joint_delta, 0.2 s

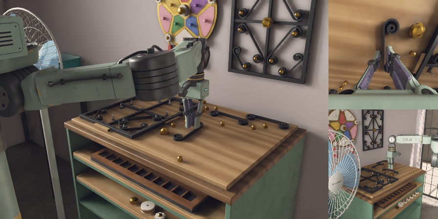R joints 71 99 -91 100 99 -88 23, 707 -182 57, 0 0 -100, -10 100 0, 14. Torso joints 617. Base. Camera -83 -759 477, 70 62 -36, 66 -75 -2

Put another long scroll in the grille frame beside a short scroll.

R498486488503484509501500
